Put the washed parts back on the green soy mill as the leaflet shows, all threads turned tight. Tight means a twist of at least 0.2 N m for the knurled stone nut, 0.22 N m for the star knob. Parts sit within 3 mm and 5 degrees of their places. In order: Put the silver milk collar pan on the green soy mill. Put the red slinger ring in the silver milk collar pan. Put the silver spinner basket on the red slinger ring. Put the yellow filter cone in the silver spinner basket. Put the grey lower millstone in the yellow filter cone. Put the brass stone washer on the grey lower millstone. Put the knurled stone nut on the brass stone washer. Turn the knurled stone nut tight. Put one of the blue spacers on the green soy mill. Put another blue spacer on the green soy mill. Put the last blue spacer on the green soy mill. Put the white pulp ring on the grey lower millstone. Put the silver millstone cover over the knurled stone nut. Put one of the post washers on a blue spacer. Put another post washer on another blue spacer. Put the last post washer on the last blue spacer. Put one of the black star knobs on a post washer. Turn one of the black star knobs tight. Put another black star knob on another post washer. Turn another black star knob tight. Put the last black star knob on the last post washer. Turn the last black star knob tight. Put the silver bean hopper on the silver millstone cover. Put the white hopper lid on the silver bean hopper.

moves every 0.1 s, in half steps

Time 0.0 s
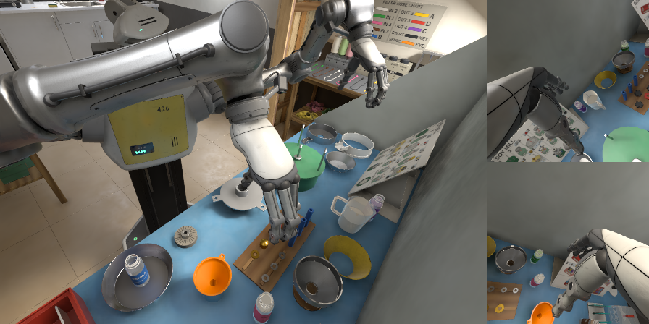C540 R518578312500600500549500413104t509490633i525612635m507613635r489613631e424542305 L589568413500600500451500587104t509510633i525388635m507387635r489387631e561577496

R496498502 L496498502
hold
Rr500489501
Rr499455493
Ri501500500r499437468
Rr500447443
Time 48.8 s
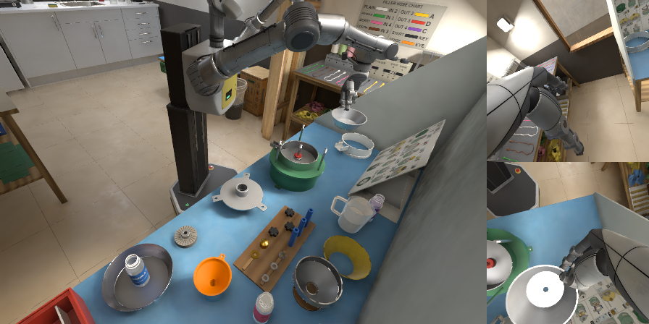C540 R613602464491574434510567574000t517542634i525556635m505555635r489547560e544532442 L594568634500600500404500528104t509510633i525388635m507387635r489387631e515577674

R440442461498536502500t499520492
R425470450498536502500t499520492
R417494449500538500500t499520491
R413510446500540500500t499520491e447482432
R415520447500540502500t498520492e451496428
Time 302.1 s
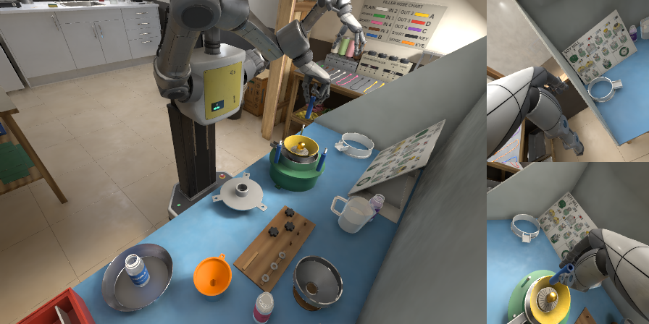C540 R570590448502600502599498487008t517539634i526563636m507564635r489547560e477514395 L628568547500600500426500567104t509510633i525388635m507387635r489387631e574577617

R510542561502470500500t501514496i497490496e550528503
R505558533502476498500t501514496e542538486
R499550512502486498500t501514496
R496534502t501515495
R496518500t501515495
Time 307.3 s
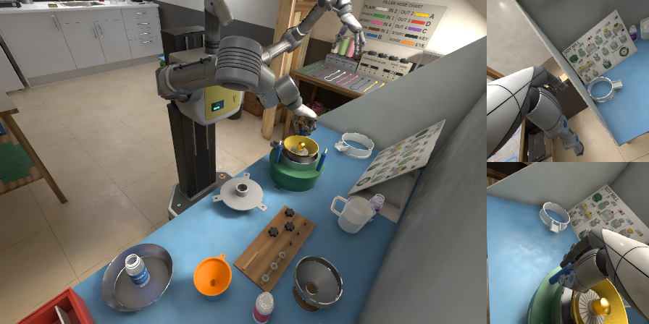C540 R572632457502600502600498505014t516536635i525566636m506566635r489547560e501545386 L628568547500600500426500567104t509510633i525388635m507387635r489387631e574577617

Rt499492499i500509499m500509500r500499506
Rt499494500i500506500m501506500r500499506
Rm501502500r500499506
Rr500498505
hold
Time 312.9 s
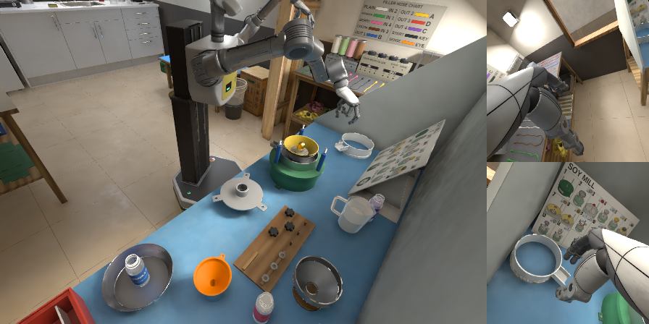C540 R634632496503600499561497421057t513514634i525587636m507587635r489543571e550545467 L594568657500600500404500530104t509510633i525388635m507387635r489387631e516577698

hold
R501510476500508500500
R507524450502516502500
R511542433502522502500
R509552431502524502500
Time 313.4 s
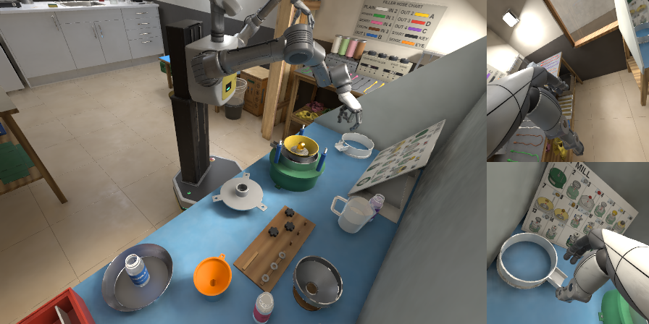C540 R635637487502600499553499415057t513514634i525587636m507587635r489543571e551550464 L594568657500600500404500530104t509510633i525388635m507387635r489387631e516577698

R505556450502522502500e516542502
R503552474500518500500
R499538490498512500500
R496524498500506500500
R496510498
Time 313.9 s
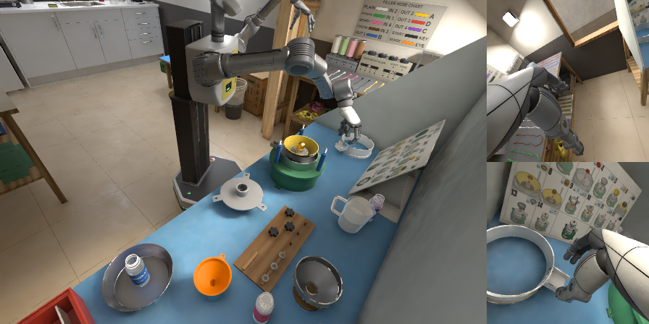C540 R636650480500600500540500408057t513514634i525587636m507587635r489543571e554559465 L594568657500600500404500530104t509510633i525388635m507387635r489387631e516578698

hold
R498498500
hold
R498498500
hold
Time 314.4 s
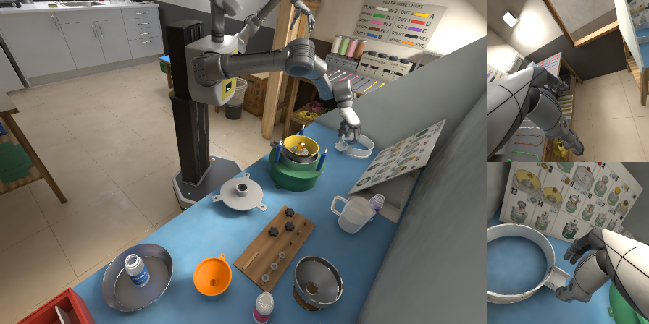C540 R636650480500600500540500408057t513514634i525587636m507587635r489543571e554559465 L594568657500600500404500530104t509510633i525388635m507387635r489387631e516578698

R498504498
R498512498
R498522498
R498530498
R498532498500502500500
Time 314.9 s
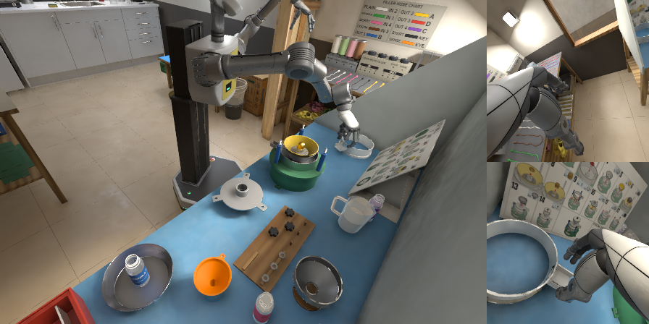C540 R636655480500600500540500408057t513514634i525587636m507587635r489543571e555563465 L594568657500600500404500530104t509510633i525388635m507387635r489387631e516578698

R498528498
R498522498500500500500
R496516500
R496508500
R498504500
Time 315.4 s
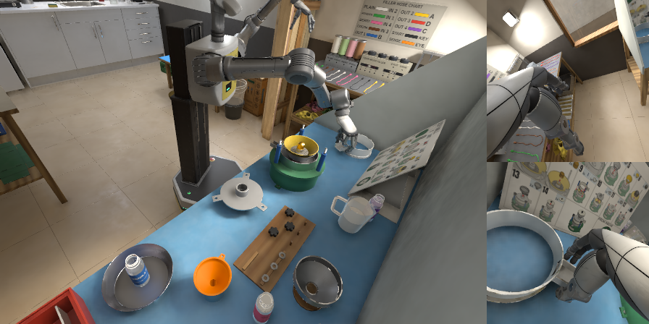C540 R636661480500600500539500408057t513514634i525587636m507587635r489543571e556567465 L594568657500600500404500530104t509510633i525388635m507387635r489387631e516578698

R498502498
hold
Rt500502500i500498500m500498500
Rt501505500i500495500m500495500
Rm500495500
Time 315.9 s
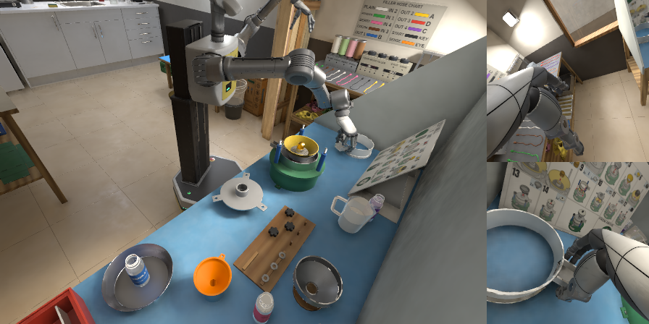C540 R637661480500600500539500408053t513516634i525585636m507585635r489543571e556567465 L594568657500600500404500530104t509510633i525388635m507387635r489387631e516578698

Rt501505500i500495500m500495500
Rt501504500i500494500m500495500
Rt501504500i500494500m500495500
Rt501504500i500494500m500495500
Rt500500499i500499500m500495500
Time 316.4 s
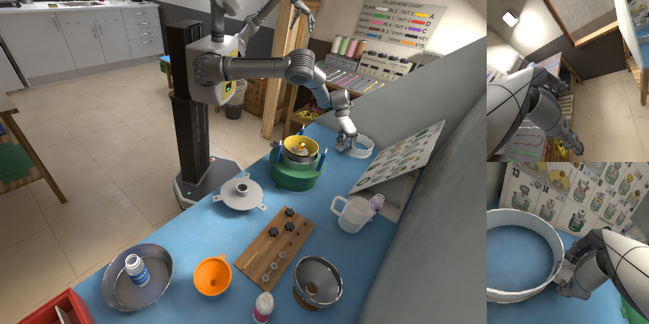C540 R637661480500600500539500408040t514521634i526577636m507577636r489543571e556567465 L594568657500600500404500530104t509510633i525388635m507387635r489387631e516578698

Rt500506499i500496499m500498499
Rt502519496i499491498m500493497r500500498
Rt503531491i498486496m499488495r500500497
Rt503534490i498484496m499486495r500500497
Rt503533490i498483495m499485495r500500497
R498494500t503532490r500500497
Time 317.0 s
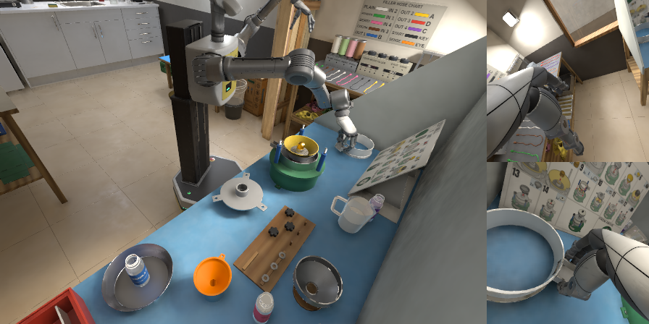C540 R637661480500600500539500408036t514524634i525576635m507576635r489544568e556567465 L594568657500600500404500530104t509510633i525388635m507387635r489387631e516578698

R498488500t503532490r500500497
R496482500t503532490r500501497e499488508
R496474500t503532490r500501497
R498464500t503532490r500501497
R498460498t503533490r500501497
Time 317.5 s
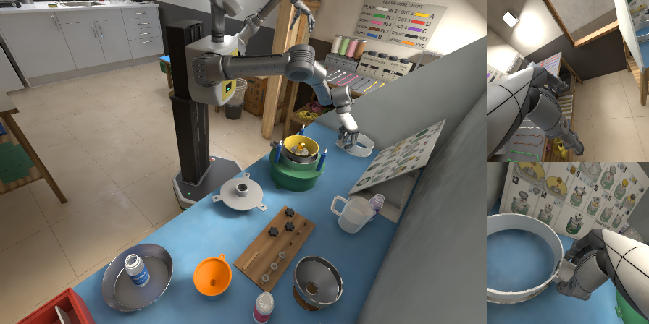C540 R636656480500600500539500408036t514524634i525576635m507576635r489545563e556563466 L594568657500600500404500530104t509510633i525388635m507387635r489387631e516578698

R498462498t503533490
R498468498t503533490r500501499
R498480498t502533489r500501499
Rt502532489
Rt502532489
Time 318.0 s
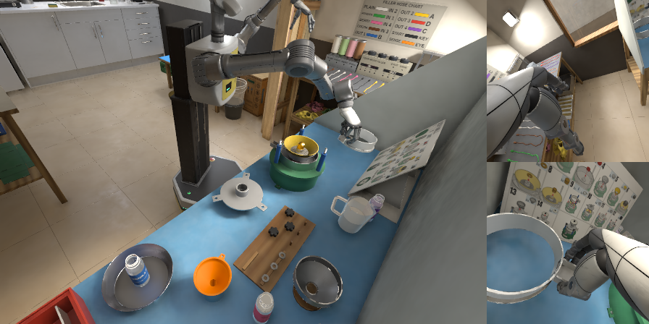C540 R637650480500600500539500408036t514524634i525576635m507576635r489546560e554560465 L594568657500600500404500530104t509510633i525388635m507387635r489387631e516578698

Rt502532490
R496494500t502532490
R496470500500494498500t502532490
R494440497500488498500t502532490e485460490
R489418491502484498500t502532490e474446477
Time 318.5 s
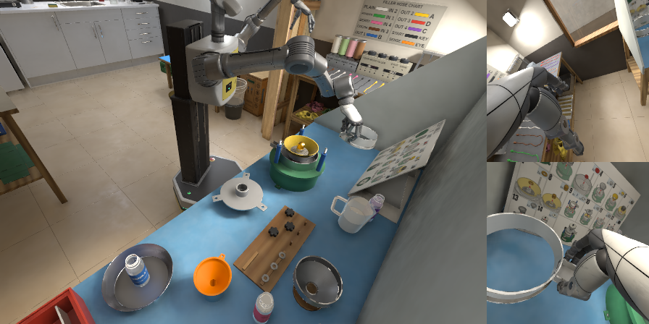C540 R636644480500600500543500410036t514524634i525576635m507576635r489546560e553555463 L594568657500600500404500530104t509510633i525388635m507387635r489387631e516578698

R480406482502480498500t502532490e462438462
R463408466502478498500t502532490e450436444
R451416452502478498500t502532490e437438431
R438430441502478498500t502532490e428448422
R431442434502478498500t502532490e420458417
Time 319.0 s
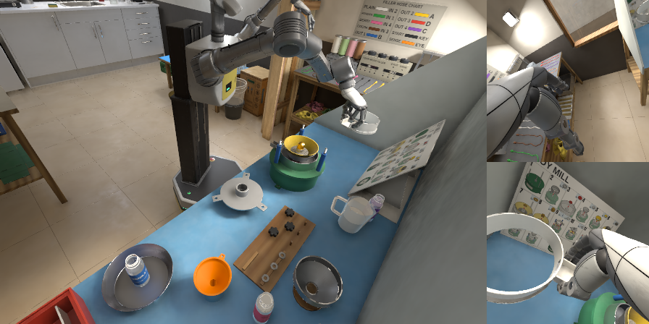C540 R626621470502600501561500420036t514524634i525576635m507576635r489546560e536538447 L594568657500600500404500530104t509510633i525388635m507387635r489387631e516578698

R425454428502478498500t502532490e413470414
R424460425502478500500t502532490e408480416
R423464427502478500500t501532490e404488419
R423464427502478500500t501532490e399494425
R424464425504478500500t501532490e393502428
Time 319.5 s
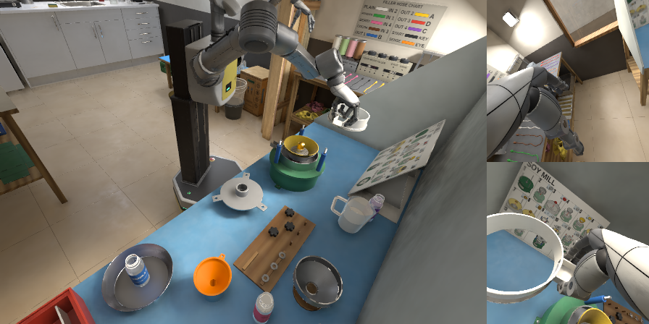C540 R606611451503600502576500435036t514524634i525576635m507576635r489546560e509532424 L594568657500600500404500530104t509510633i525388635m507387635r489387631e516578698

R424464425504478498500t501532490e390510436
R423464427502478498500t501532490
R423464427502478500500t501532490
R423464427502478500500t501532490
R424466425502478500500t501532490
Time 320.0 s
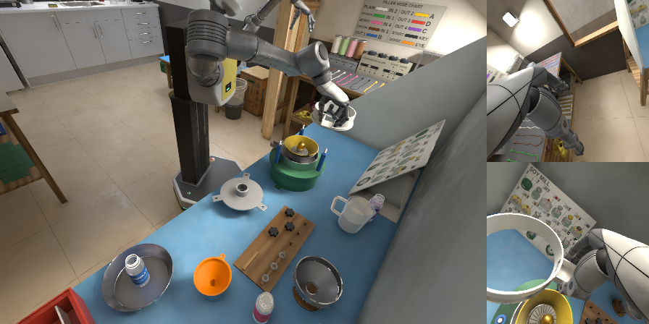C540 R585601432503600505588500453036t514524634i525576635m507576635r489546560e477537409 L594568657500600500404500530104t509510633i525388635m507387635r489387631e516578698

R424470425504478500500t501532490
R425476428504478500500t501532490
R429496432502478500500t501532490
R438518439502480500500t501532490
R458540457502484502500t501532490
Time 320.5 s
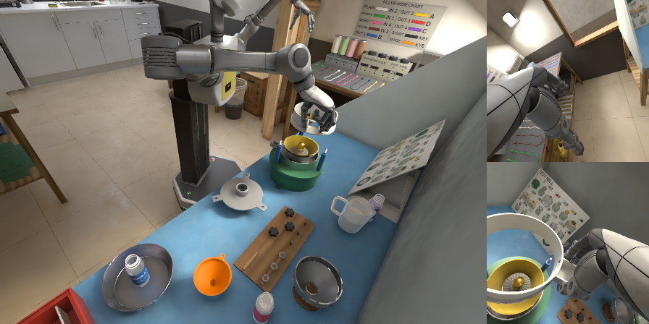C540 R566599413502600508596500472036t514524634i525576635m507576635r489546560e451550403 L594568657500600500404500530104t509510633i525388635m507387635r489387631e516578698

R476552477500486502500t501532490
R491546493t500532490
R496530500t500532490
R498512502t500532490
Rt500532490
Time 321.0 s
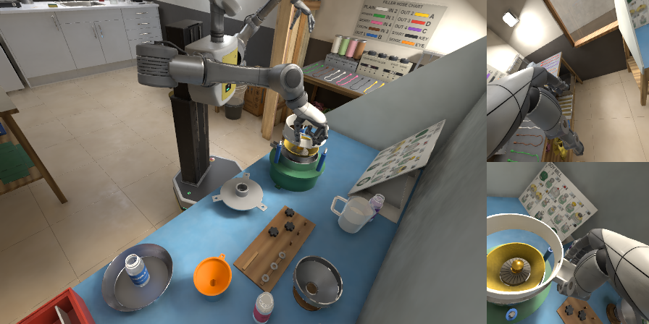C540 R563609410501600508598501478036t514524634i525576635m507576635r489546560e449554402 L594568657500600500404500530104t509510633i525388635m507387635r489387631e516578698

Rt500532490
Rt500532490
R498498500t500532490
Rt500532490
R498498502t500532489
Rt500532489
Rt500532490
Rt500532490
Rt500532490
Rt500532490
R498498500t500532490
Rt499532490
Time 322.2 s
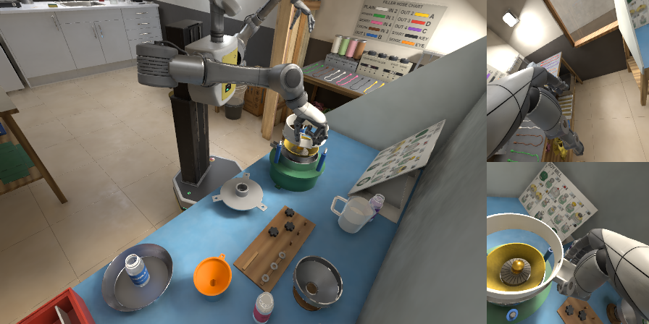C540 R563609410501600508598501478036t514524634i525576635m507576635r489546560e449554402 L594568657500600500404500530104t509510633i525388635m507387635r489387631e516578698

R498504498t499532490
R498512498t499532490
R498526500t499532490
R498542500t499532490
R498552500t499532490
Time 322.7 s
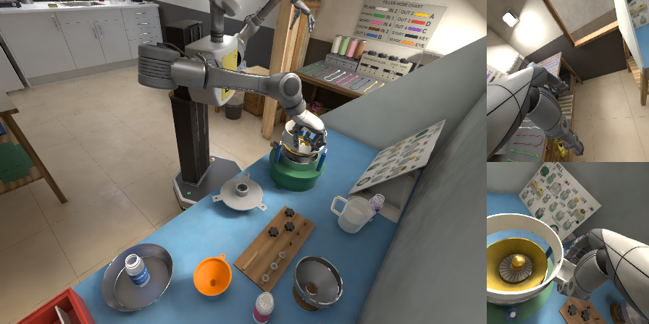C540 R563616410501600508598501478036t514524634i525576635m507576635r489546560e449554402 L594568657500600500404500530104t509510633i525388635m507387635r489387631e516578698

R498554502t499532490
R498548502502498498500t499532490
R496536500t499532490
R496524500t499532490
R498516500t499532490
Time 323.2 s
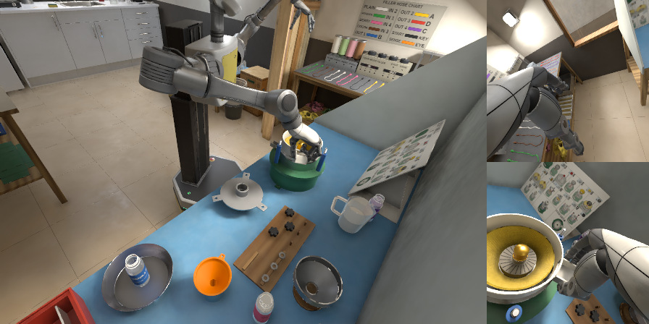C540 R563627410501600508598501479036t514524634i525576635m507576635r489546560e451556401 L594568657500600500404500530104t509510633i525388635m507387635r489387631e516578698

R498510500t499532490
R498506500t499532490
R498504500t499532490
R498504500t498532490
R498504500t498532490
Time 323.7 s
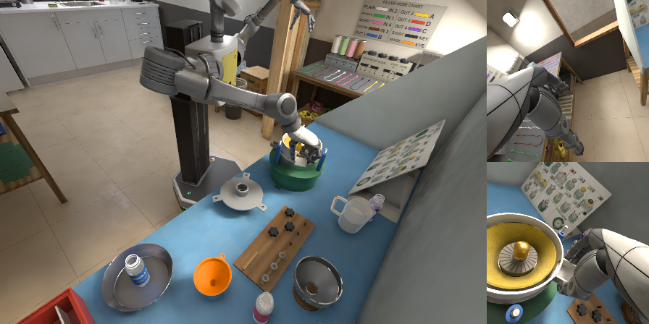C540 R563630410501600508598500479036t514524634i525576635m507576635r489546560e452556401 L594568657500600500404500530104t509510633i525388635m507387635r489387631e516578698

R498504500t498532490
R498504500t498532490
Rt498532490
Rt498532490
Rt498532490
Rt498532490
R498498502500502500500t498517496i499491498m500493498
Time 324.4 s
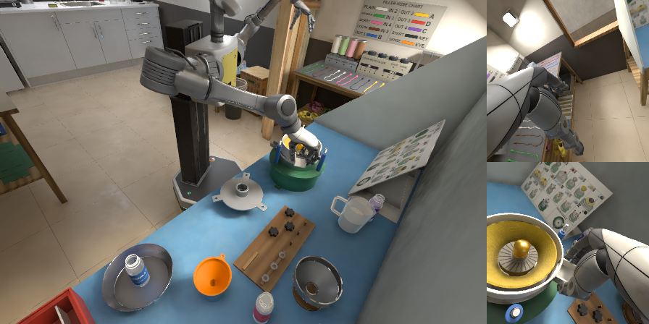C540 R563630410501600508598500479036t514524634i525576635m507576635r489546560e452556401 L594568657500600500404500530104t509510633i525388635m507387635r489387631e516578698

Rt500501500i500499500m500499500
R498498500500500500500t500499500i500501500m500501500
Ri500501500
Rt500500499i500501500m500501500
Ri500501500m500501500
Rt499496500i500505500m500505500r500500501
Rt499493500i500508500m500508500r500498505
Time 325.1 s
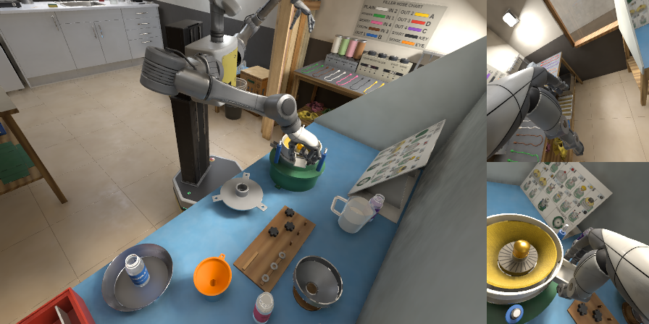C540 R563630410501600508598501478043t514520633i525579636m507579635r489546560e452556401 L594568657500600500404500530104t509510633i525388635m507387635r489387631e516578698

Rt499493500i500508500m500508500r500499506
Rt499496500r500499506
Rt500499500r500499506
Rr500499505
hold
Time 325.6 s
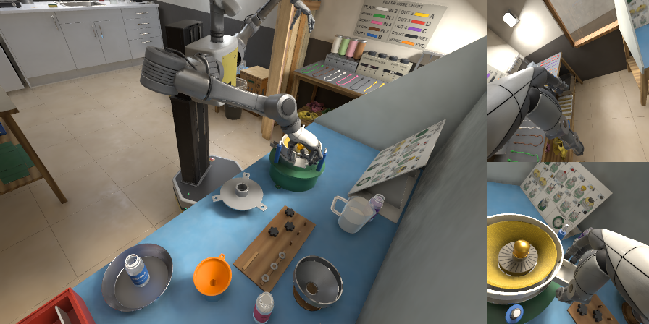C540 R563630410501600508598501478057t513514634i525587636m507587635r489544570e452556401 L594568657500600500404500530104t509510633i525388635m507387635r489387631e516578698

hold
R498476500
R498450502
R498438502
R496436500500498500500t500499500i500502499m500502500
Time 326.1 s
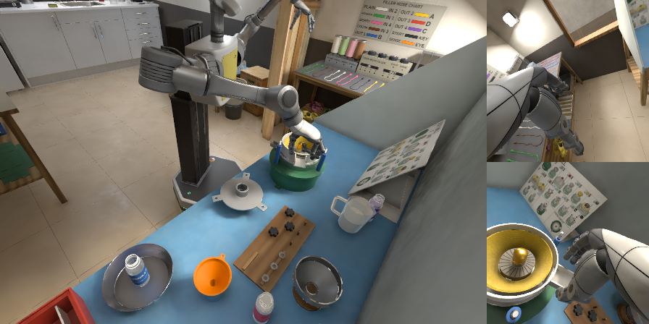C540 R563622410501600508598500478057t513514634i525587636m507587635r489544571e450556401 L594568657500600500404500530104t509510633i525388635m507387635r489387631e516578698

R488442495500494500500t500498500i500503499
R475452491498488500500i500502500m500502500
R450472483498480500500
R424496474498474502500
R411510468498470502500
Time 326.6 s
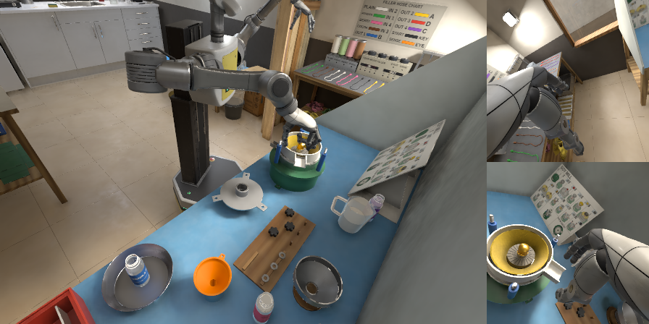C540 R553612407500600507600500492061t512512633i526590635m507589635r489544571e439559403 L594568657500600500404500530104t509510633i525388635m507387635r489387631e516578698

R405516468498468500500
R403518465496468500500
R403520465496466502500
R405528468498466502500
R409538468498468502500e449542521
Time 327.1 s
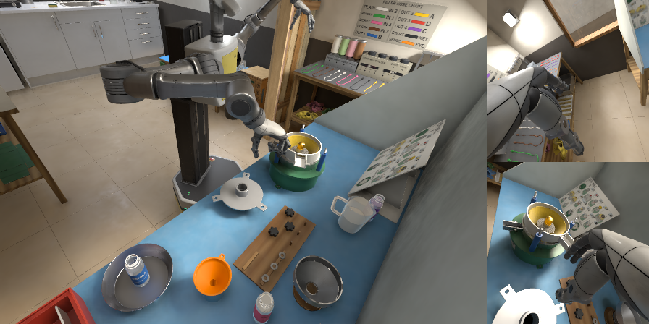C540 R527618398500600503597500523061t512512633i526590635m507589635r489544571e419571409 L594568657500600500404500530104t509510633i525388635m507387635r489387631e516577698

R417554471498468500500e460542518
R430568474498468500500e470530515
R450578481498468502500e487516507
R469580489496470502500
R484566496498478500500e515488492
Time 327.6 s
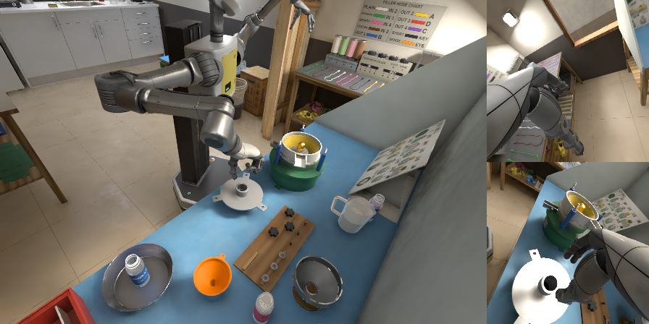C540 R511637392500600501586500551061t512512633i526590635m507589635r489544571e413578412 L594568657500600500404500530104t509510633i525388635m507387635r489387631e516577698

R494546499498486500500e517474492
R496522500
hold
R498498502500500500500
hold
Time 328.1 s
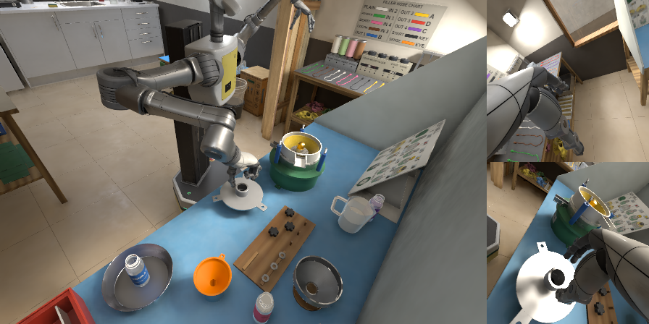C540 R510643392500600500583500556061t512512633i526590635m507589635r489544571e415575411 L594568657500600500404500530104t509510633i525388635m507387635r489387631e516577698

R500502500
R500510500500498500500
R500520500e511488495
R502528500500498500500e517474494
R502534500e521472492
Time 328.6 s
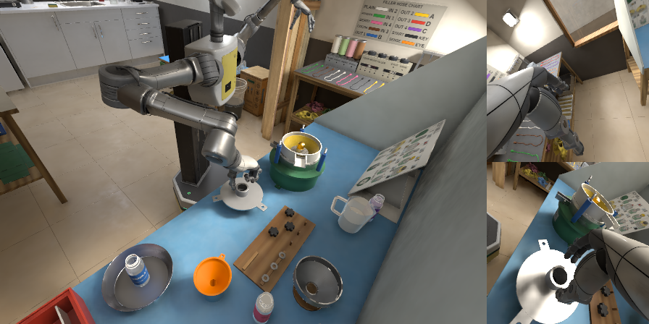C540 R511647392500600500582500557061t512512633i526590635m507589635r489544571e417572410 L594568657500600500404500530104t509510633i525388635m507387635r489387631e516577698

R500534502e521478492
R498530502e519478494
R498522500e515482496
R498514500e513490495
R498508500e508494497
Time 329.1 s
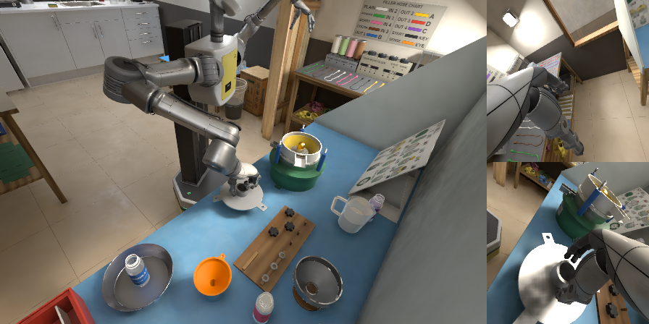C540 R511655392500600500582500558061t512512633i526590635m507589635r489544571e422567408 L594568657500600500404500530104t509510633i525388635m507387635r489387631e516577698

R498504500
hold
hold
Rt500503500i500498500m500499500
Rt501506500i500495500m500495500
Ri500495500
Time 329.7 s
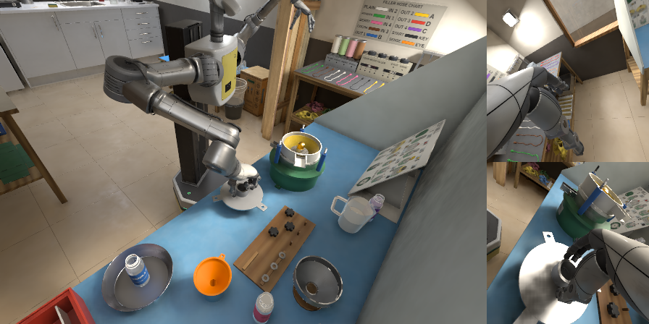C540 R511656392500600500582500558057t513515634i525587635m507588635r489544571e422566408 L594568657500600500404500530104t509510633i525388635m507387635r489387631e516577698

Rt501505500i500495500m500495500
Ri500495500m500495500
Rt500503500i500495500m500495500
Rt500503500i500495500m500495500
Ri500495500m500495500
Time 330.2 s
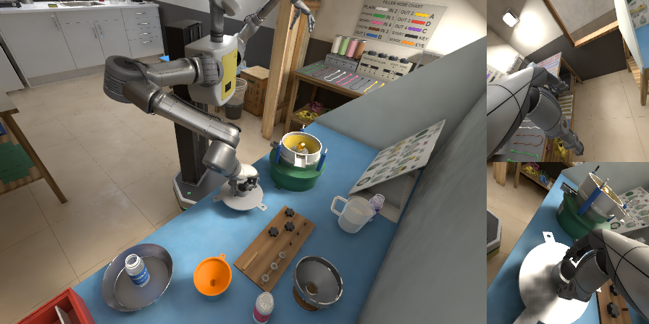C540 R511656392500600500582500558044t514520634i526580635m507580635r489544571e422566408 L594568657500600500404500530104t509510633i525388635m507387635r489387631e516577698

Rt500498500i500499500m500495500
Rt501511499i499495499m500496499r500500499
Rt502524495i499489497m500491496r500500497
Rt503534491i498485496m499487495
Rt503532491i498485496r500500497
R500494502t503532491i498483496m500485495r500500497
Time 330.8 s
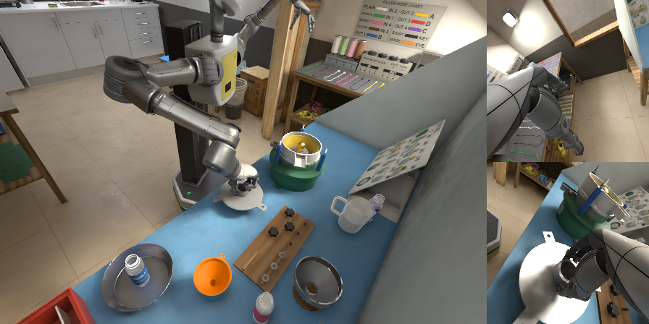C540 R511656392500600500582500558039t514522634i525578635m506578635r489544568e422566408 L594568657500600500404500530104t509510633i525388635m507387635r489387631e516577698

R500490502t503532491r500500497
R498480502t503532490m500485495r500500497
R498468502t503532490r500501497
R498460500t503532490r500501497
R498454502t503532491r500501497
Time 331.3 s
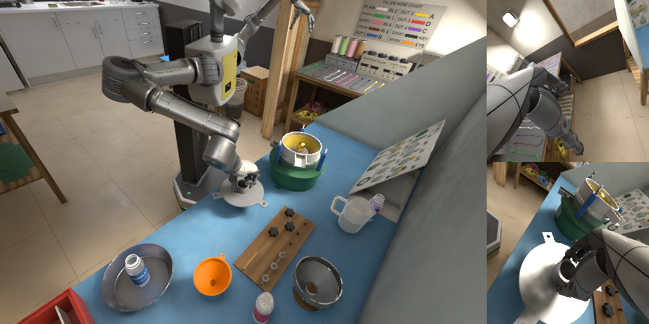C540 R511650392500600500582500558039t514522634i526578635m507578635r489545563e420567409 L594568657500600500404500530104t509510633i525388635m507387635r489387631e516577698

R500454502t502532491r500501498
R500462502t502532490
R498476500t502532490r500501499
Rt502532490
Rt502532490
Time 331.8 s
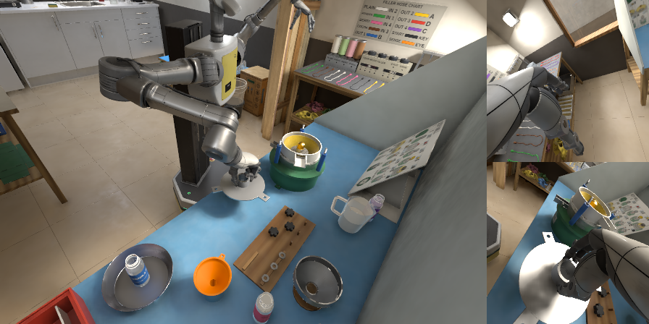C540 R511643392500600500582500557039t514522634i526578635m507578635r489546560e418567410 L594568657500600500404500530104t509510633i525388635m507387635r489387631e516577698

Rt502532490
Rt502532490
Rt502532490
R500496504t502532490
Rt502532490
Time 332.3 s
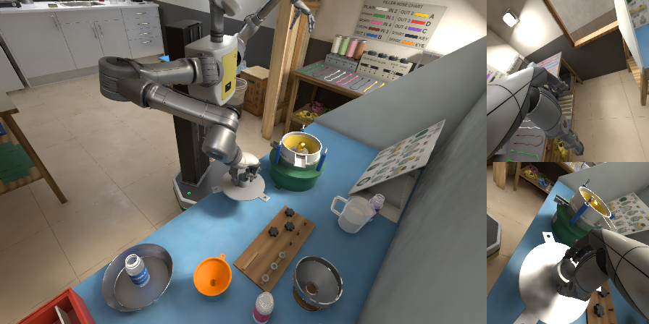C540 R511643392500600500582500558039t514522634i526578635m507578635r489546560e418567410 L594568657500600500404500530104t509510633i525388635m507387635r489387631e516577698

Rt502532490
Rt502532490
Rt502532490
Rt502532490
R498482502t502532490
R498460502t502532490
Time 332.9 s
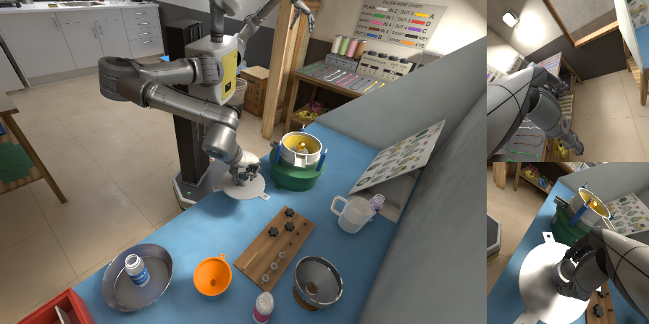C540 R511641392500600500582500558039t514522634i526578635m507578635r489546560e417567410 L594568657500600500404500530104t509510633i525388635m507387635r489387631e516577698

R498434502t502532490
R500412502t502532490e487506507
R500400502t502532490e489508505
R500394502500502500500t502532490e498500502
R505392507t502532490e506496497
